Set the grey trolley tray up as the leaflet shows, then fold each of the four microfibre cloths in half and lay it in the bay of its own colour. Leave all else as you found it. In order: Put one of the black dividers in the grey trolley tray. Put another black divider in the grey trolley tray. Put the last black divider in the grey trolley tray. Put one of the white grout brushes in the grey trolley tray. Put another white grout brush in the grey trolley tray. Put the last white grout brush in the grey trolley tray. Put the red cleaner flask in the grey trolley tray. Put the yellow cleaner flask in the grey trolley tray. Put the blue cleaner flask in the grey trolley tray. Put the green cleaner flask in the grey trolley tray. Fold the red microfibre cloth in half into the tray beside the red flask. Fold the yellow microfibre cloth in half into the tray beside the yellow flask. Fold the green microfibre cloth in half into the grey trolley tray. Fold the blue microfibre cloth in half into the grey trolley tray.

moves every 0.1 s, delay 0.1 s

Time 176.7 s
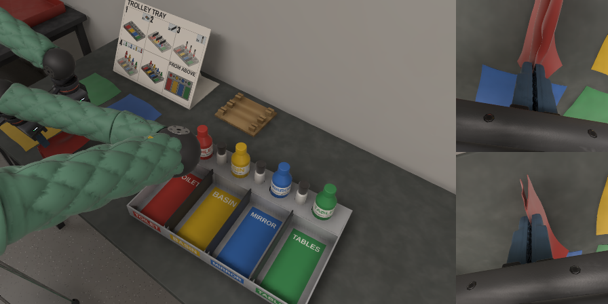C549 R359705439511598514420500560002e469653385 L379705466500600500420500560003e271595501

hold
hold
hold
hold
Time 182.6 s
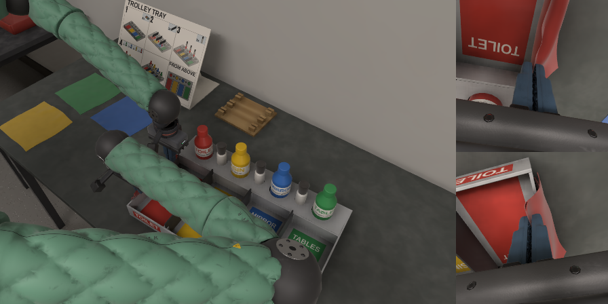C549 R438712400506598517416496553002e518632301 L457712429496600502416495554003e358607485

R510506492501500502500 L511505492
R510506492501500502500 L510506492502500502500
R510505493501500502500 L509505493
R509505493502500502500 L509505493502500502500
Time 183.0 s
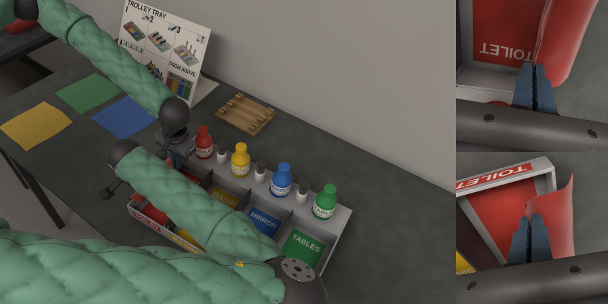C549 R443715397503598519416492554002e519632293 L462715426493600504416492554003e365609481

R508505493502500502500 L508505494502500502500
R508505494502500502500e501495486 L508505493502500502500
R508506494502500503500 L508505494501500502500
R508506494501500503500 L509506494501500502500
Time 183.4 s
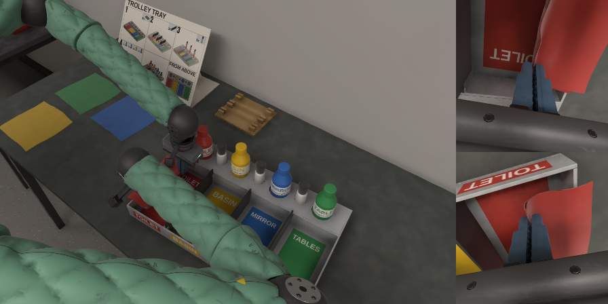C549 R447717395499598522416488553002e519630286 L466718423489599506416488554003e371611477

R508506494501500503500 L508506494502500502500
R507506494 L507506494502500502500
R506506495501500501500 L505505495
R504505496 L504505496
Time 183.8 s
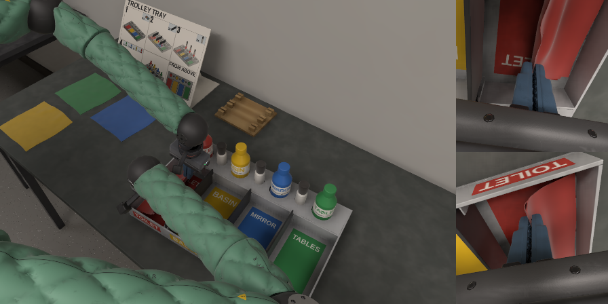C549 R451721392496597523417484553002e519630280 L469721421486599508417484553003e376614473

R504504497 L504505497501500500500
R503505497 L504506497
R504506496501500501500 L504505497e512507489
R504506496 L504505497500500501500
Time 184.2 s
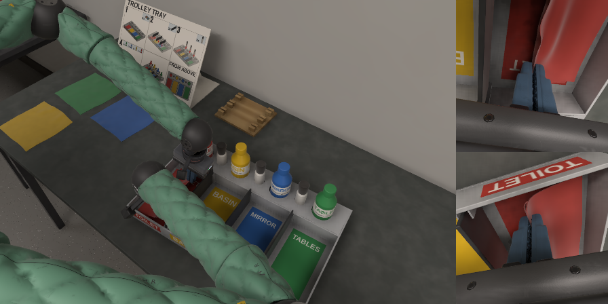C549 R453723391496597524417484553002e519630278 L471724420486599509417484553003e378616470

R504506496 L504505496
R502505497 L502505497
R501503498 L501503499
hold
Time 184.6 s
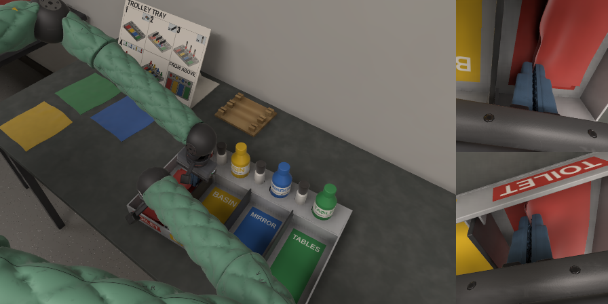C549 R454726390495597524417483553002e518630276 L473727419485599509417483553003e380617468

hold
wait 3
R499498500 L498499500
R499498501
hold
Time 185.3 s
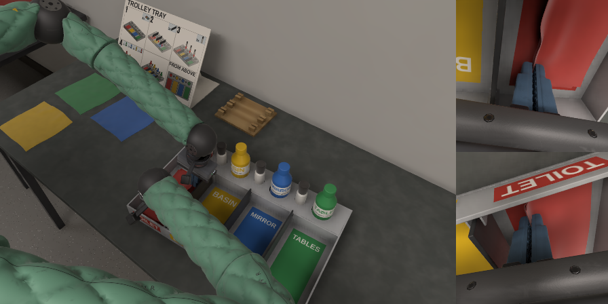C549 R455726390495597524417483553002e518630276 L473727419485599509417483553003e380617468

hold
hold
R498499499500500500519 L499499500501500500520
hold
L499498500500500500500
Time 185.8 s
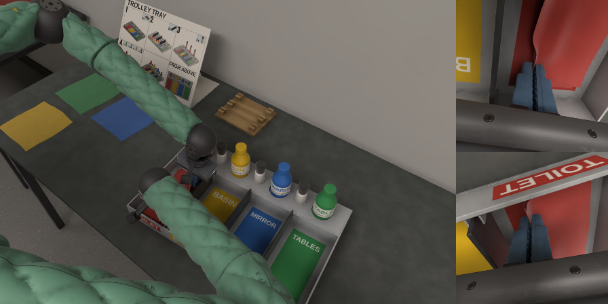C549 R454726390495597524417483553008e518630276 L473727419485598509417482553021e381617468

R499498500
hold
hold
hold
R499496499 L499496499
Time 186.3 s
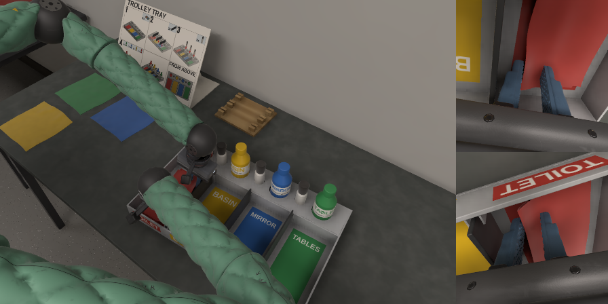C549 R455726390495597524417483553021e518630276 L473727419485598509417483553023e380617468

R500492499 L499492499
R500488499 L500488499
R500487498 L501486499
R500486498 L501485498
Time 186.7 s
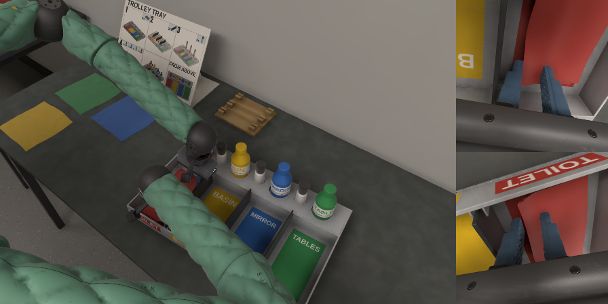C549 R455722390495597524417483553021e519628274 L474723418485598509417483553023e380616469

R501485499 L501484498
R500483499500500499500e503491501 L500482499500500499500e502493498
R499479500499500498500 L499479500499500498500e500490502
R497473501497500496500 L497474501497500496500
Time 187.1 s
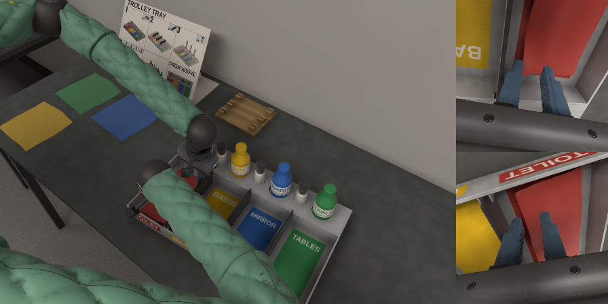C549 R456715389497597524417484553021e519625274 L474716418486599509417484553023e380611470

R495469502496500494500 L496468502496500494500
R494466502495500493500 L495465503495500493500
R494466503495500493500 L494466502495500493500
R495471502496500494500 L495471502496500494500e486492511
